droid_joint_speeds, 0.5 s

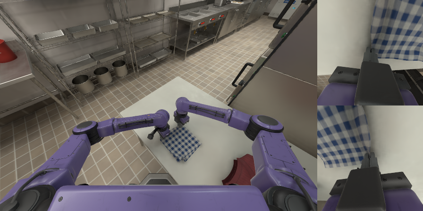R joints 71 37 86 93 -73 -99 -36, 475 -151 16, -10 -7 -99, 81 57 -12, 6. L joints 59 18 94 97 -82 -103 54, 388 -27 14, -10 -7 -99, -82 -57 12, 2. Torso joints 828. Base. Head 0 52. Camera 124 1 688, 62 0 -79, 0 -100 0

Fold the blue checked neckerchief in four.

[0.07, 0.05, 0.00, 0.09, 0.08, -0.04, 0.04, 0.94, 0.08, 0.02, -0.01, 0.08, 0.09, -0.04, 0.08, 0.96, 0.000, 0.000, 0.000, 0.000, 0.00, 0.00]
